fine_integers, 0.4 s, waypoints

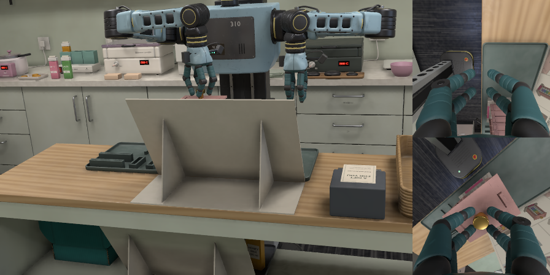R 424 -2 214, 0 0 -100, 60 80 0, 19, tips 18 -18 131, 19 17 131, -19 17 131, -19 -17 131. L 334 270 176, 0 0 -100, 100 0 0, 19, tips 19 18 131, 19 -18 131, -19 -17 131, -19 17 131. Base. Camera 1896 513 555, -90 -31 -30, -30 95 -7
42388,-172,21378,-9929,-29800,56,1877,1842,-1753,13103,1857,1743,13121,-1857,1713,13090,-1857,-1745,13107,33385,27040,17570,-22253,-22170,-14,1949,1856,1789,13063,1857,-1780,13127,-1857,-1708,13073,-1857,1724,13093,0,0,0

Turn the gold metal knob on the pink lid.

42387,-194,21369,-9954,-29783,68,797,1842,-1253,13103,1857,1243,13121,-1857,1213,13090,-1857,-1245,13107,33379,27057,17567,-22242,-22161,-38,1967,1856,1821,13071,1857,-1770,13132,-1857,-1667,13075,-1857,1735,13087,-23,-3,0
